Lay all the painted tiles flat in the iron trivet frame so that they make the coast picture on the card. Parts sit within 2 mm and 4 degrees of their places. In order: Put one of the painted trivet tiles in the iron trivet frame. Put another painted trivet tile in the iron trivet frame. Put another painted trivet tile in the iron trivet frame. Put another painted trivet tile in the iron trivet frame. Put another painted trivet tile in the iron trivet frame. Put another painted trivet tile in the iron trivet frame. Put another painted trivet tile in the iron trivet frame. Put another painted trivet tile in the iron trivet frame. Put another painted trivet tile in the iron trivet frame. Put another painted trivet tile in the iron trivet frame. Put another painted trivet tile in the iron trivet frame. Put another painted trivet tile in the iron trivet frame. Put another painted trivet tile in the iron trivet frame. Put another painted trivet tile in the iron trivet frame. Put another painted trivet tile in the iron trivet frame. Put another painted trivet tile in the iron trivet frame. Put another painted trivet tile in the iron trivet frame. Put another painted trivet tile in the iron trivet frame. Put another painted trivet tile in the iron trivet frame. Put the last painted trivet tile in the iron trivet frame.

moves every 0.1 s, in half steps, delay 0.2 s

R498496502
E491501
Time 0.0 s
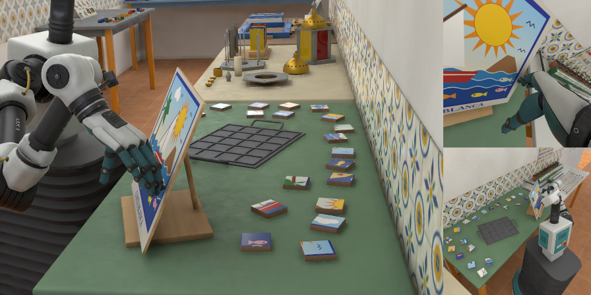C518 R456599515500600500590500457096t515488623i521606624m504606625r487607622l472604602e387610550

E468504
E434507
E399511
E372514
E359516
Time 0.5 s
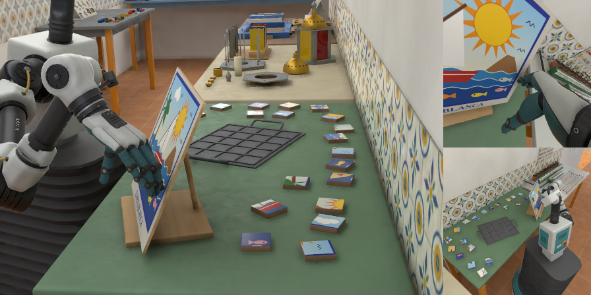C518 R456599515500600500590500457096t515488623i521606624m504606625r487607622l472604602e387610550

E360516
E376514
E406511
E443507
hold
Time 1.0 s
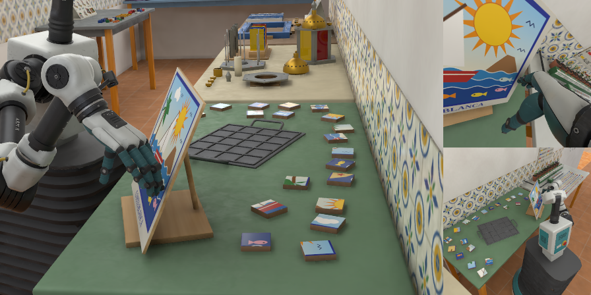C518 R456599515500600500590500457096t515488623i521606624m504606625r487607622l472604602e387610549

hold
hold
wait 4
Rr500498500
Ri501500500m501500500r500475500l501490505
Ri502500500m502500500r501445484l504460505
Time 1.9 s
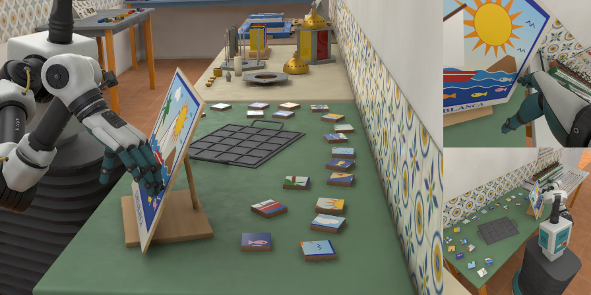C518 R456599515500600500590500457096t515488623i521606624m504606625r487607622l472604602e387610550

Ri502500500r502442458l507438483
Rr502464448l506450456
Rr501489468l503478457
Rl500499478
Rr501500498l500501494
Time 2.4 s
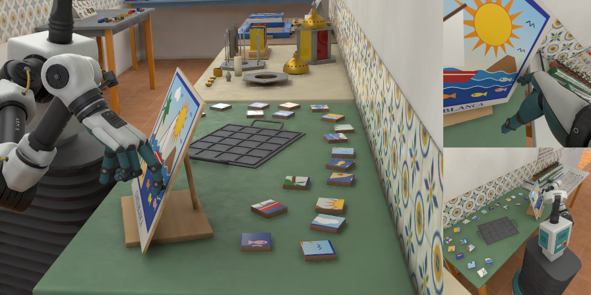C518 R456599515500600500590500457096t515488623i523605624m506606625r489541581l478540585e387610550

R500494504r501500498l501500498
R500484504r500500498l501500498e501490503
R498466503498500499500r500501497l500501497e502474505
R496448503r500501497l500500498e503456511
R497440505r500500498l500500499e508450514
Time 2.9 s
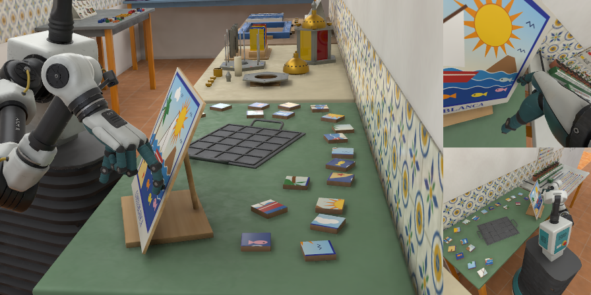C518 R456599515500600500590500457096t515488623i523606624m506606625r490540569l479538562e388610550

R500434504e515444515
R501442503500500500500e513446514
R501450503e507450513
R499456502e502454513
R501454503e505452512
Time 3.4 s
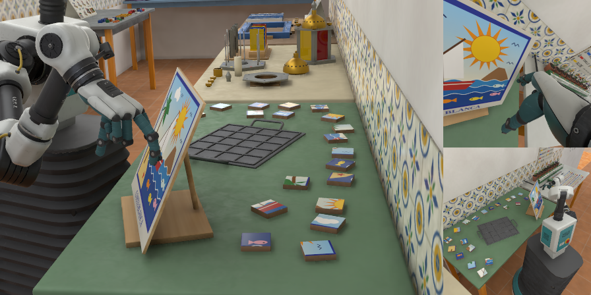C518 R455584515501600500590499457096t515488623i523606624m506606625r490540566l479539560e391597553

R501454503e505452512
R501456503e503454511
R501458503e501456510
R499464502e499458511
R501480503e494470510
